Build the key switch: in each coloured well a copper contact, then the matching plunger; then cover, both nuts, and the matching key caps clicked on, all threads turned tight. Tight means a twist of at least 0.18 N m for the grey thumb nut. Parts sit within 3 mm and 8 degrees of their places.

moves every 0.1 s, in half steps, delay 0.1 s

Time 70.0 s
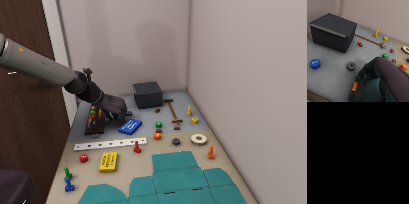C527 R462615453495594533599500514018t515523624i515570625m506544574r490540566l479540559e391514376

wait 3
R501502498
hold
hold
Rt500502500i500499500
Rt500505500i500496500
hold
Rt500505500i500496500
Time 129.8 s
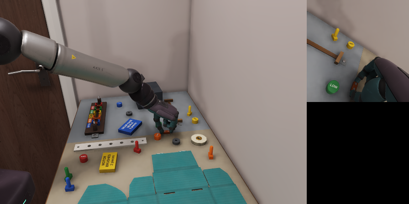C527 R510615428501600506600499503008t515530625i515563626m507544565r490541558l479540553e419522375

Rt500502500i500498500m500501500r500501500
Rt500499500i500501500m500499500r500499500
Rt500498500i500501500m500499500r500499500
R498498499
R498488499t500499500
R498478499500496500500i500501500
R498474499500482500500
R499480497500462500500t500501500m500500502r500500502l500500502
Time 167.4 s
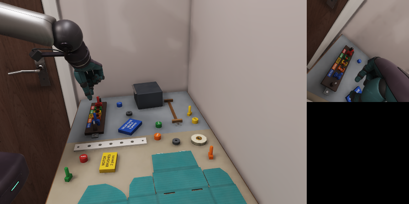C527 R448577425511599500492500600011t515528624i515565626m506543574r490540566l478539560e373493365

R504488437496500494500e476498480
R502490436e479498479
R501492434497502496500e481498475
R499494433e484498474
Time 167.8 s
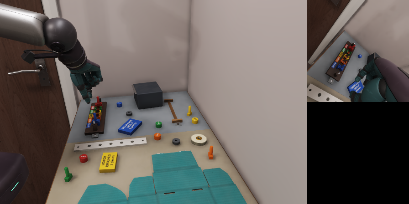C527 R449575417514599499492502600011t515528624i515565626m506543574r490540566l478539560e369492362

R497498432e485498471
R496500434e490498471
R494504435e492498470
R493506437501500503500e494498471
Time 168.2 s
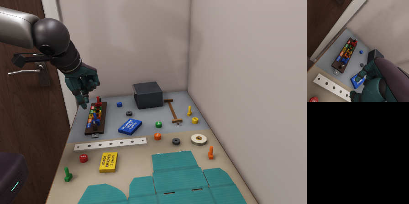C527 R449574405516599498493503600011t515528624i515565626m506543574r490540566l478539560e367492357

R490510438e497498470
R489514439500500504500e501498471
R489516441499500506500e502498472
R487518445501500507500e505498476
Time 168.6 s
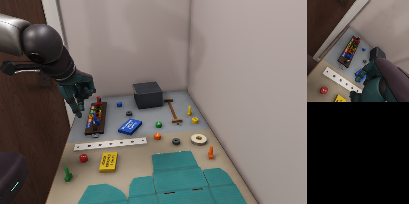C527 R448576395515599499493502600011t515528624i515565626m506543574r490540566l478539560e366492353

R487520449501500507500e505498476
R486522451501500507500e506498478
R484522455500500509500e508498479
R482520458500500509500e507498481
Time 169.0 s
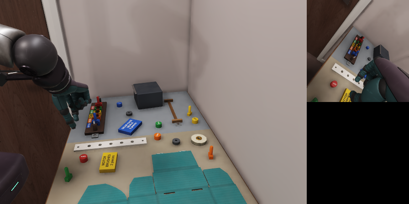C527 R446579388511599499493502600011t515528624i515565626m506543574r490540566l478539560e366492349

R483520463500500509500e508500484
R483520465501500507500e507500486
R484520470501498507500e508500488
R484518472501498507500e508498488
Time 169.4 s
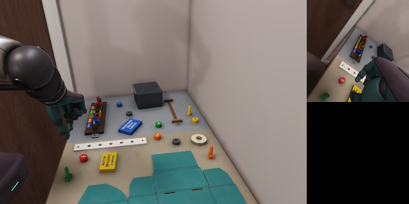C527 R443583380506600500493501600011t515528624i515565626m506543574r490540566l478539560e368491346

R485516475499498506500e509498491
R487514480499500506500e506498492
R488512483500500504500e505500494
R489510486500500504500
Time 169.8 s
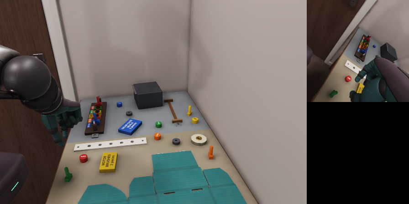C527 R441586376502600500492500600011t515528624i515565626m506543574r490540566l478539560e369491344

R492508489
R495504493
hold
R499500497
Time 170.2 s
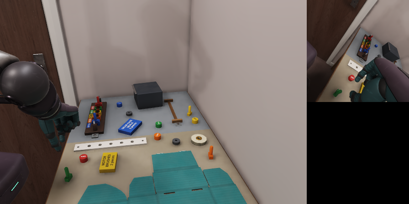C527 R439587375500600500492500600011t515528624i515565626m506543574r490540566l478539560e369491344

R499500497
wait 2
R498516499
R498534499
R498558499
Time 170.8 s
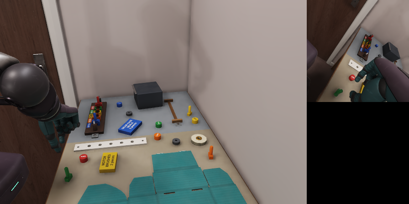C527 R439588374500600500492500600011t515528624i515565626m506543574r490540566l478539560e370491344

R499576497
R499576497
R499564497
R499540497500500500500
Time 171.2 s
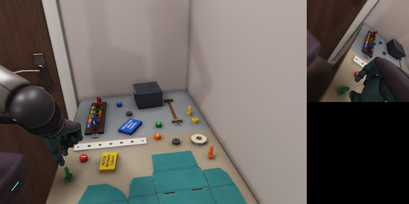C527 R439598374500600500492500600011t515528624i515565626m506543574r490540566l478539560e378491346

hold
hold
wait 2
R498504499
R498510499
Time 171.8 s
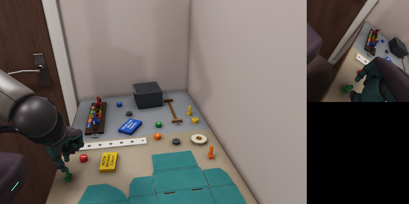C527 R439604374500600500492500600011t515528624i515565626m506543574r490540566l478539560e383491348

R498518499
R498522499
R498526499
R498526499
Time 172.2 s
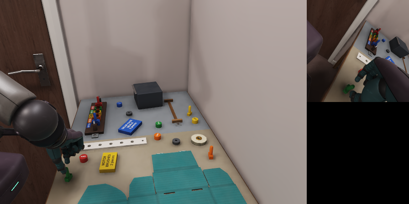C527 R439606374500600500492500600011t515528624i515565626m506543574r490540566l478539560e385491348

R498520499
hold
hold
hold
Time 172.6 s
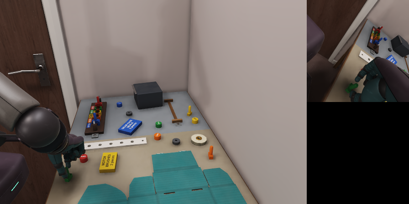C527 R439609374500600500492500600011t515528624i515565626m506543574r490540566l478539560e388491349

hold
Rt500504500i500494500
hold
Ri500494500
Rt500503501i501494500
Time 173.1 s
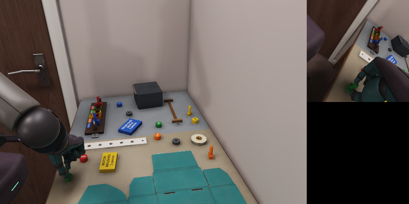C527 R439610374500600500492500600007t515531624i515561626m506543574r490540566l478539560e389491349

Rt500503501i501494500
Rt500504500i501494500
Rt500504500i500495500
Rt501506498i501494498r500500499
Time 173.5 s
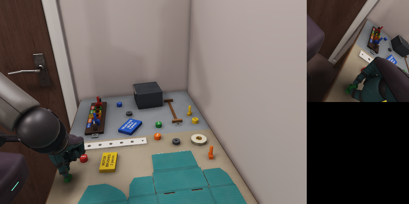C527 R439610374500600500492500600001t515533625i516556626m506543574r490540566l478539560e389491349

Rt501510497i502490496m500500497r500500497l501500498
Rt501514495i502488495
R498492499t501513496m500500497r500500497l501500497
R498482499m500500497r500500497
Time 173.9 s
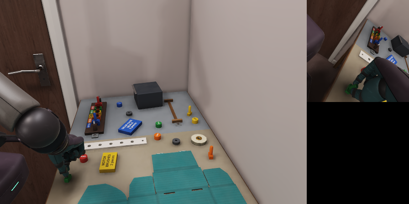C527 R439610374500600500492500600000t515535625i517554626m506543572r490540564l479540558e389491349

R501464512502506501500t502511496m500500497r500500497l501500498
R505446531502518501500m500500497r500500497l500500498
R511436565502532501500
R516438599501544498500m500500497r500501497l500500498
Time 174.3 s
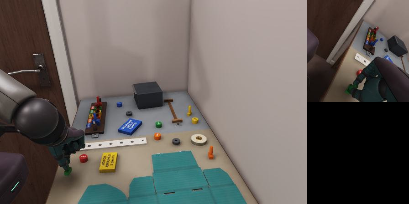C527 R440604377499600500497500600000t515535624i516554626m506544568r490540560l479540555e384491348

R519448625501552498500
R521458641503554499500m500500497r500501498l500501498
R517468648503556499500
R515476647503554499500
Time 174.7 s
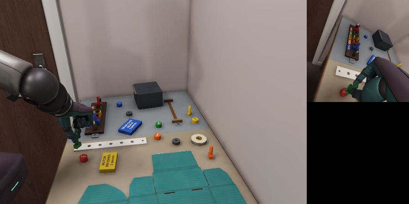C527 R443596397500600500525500597000t515535624i516554626m506544565r490541558l478540553e375491345

R511482639504552497500m500501498r500501499l500501499
R508486622504544497500
R504490606505538498500
R503492595505534498500r500501499l500501499
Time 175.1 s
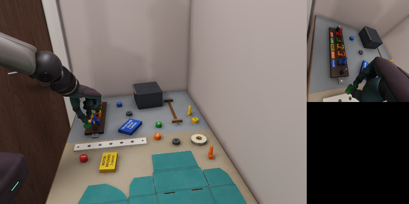C527 R445593417500600500548500588000t515535624i516554626m506545563r490541557l478541552e378491346

R499494589505532498500
R498496588504530497500
R497498585503530499500e525506554
R497500585504532497500e518508564
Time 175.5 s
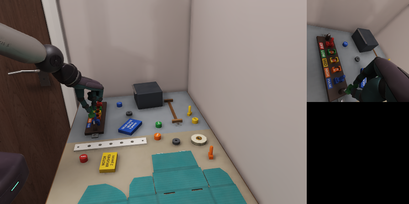C527 R445593434501600501565499576000t515535624i516554626m506545563r490542556l478542551e384491351

R492504598503538499500
R489508615502544496500
R485516624502546496500
R480526624502546496500
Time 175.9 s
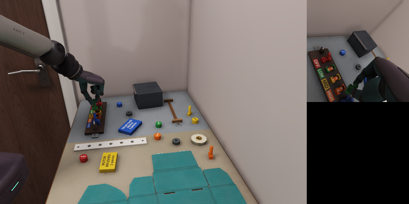C527 R444594450501600501579498561000t515535624i516554626m506545563r490542556l478542551e388493363

R479532599502542496500
R482538569504534497500
R488530539503522499500
R494518517
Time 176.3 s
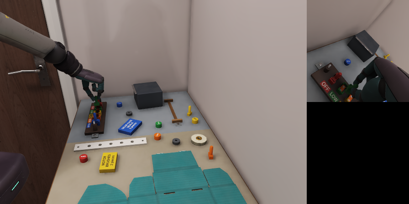C527 R441599466503600501591497542000t515535624i516554626m506545563r490542556l478542551e387498382

hold
hold
hold
hold
R499500497501506498500
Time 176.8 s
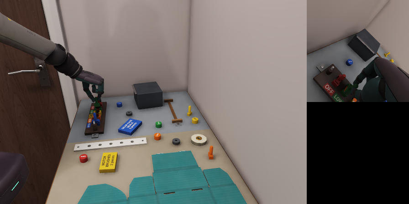C527 R441601467503600502592497539000t515535624i516554626m506545563r490542556l478542551e386500385

R501502498502512496500
R501506498502512496500
R501508498
R498510499
